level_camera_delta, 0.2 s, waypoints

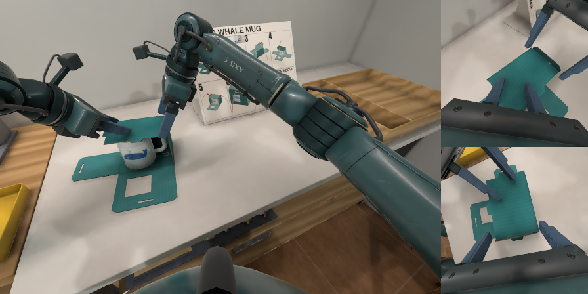R -146 263 394, -46 88 -11, -24 0 97, 99. L -244 260 364, 33 74 59, 80 11 -58, 42. Base. Camera 380, 0 67 74, 100 0 0

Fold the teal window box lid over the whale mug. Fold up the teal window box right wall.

R501499501500500500500 L500500500500500500500 B500500500
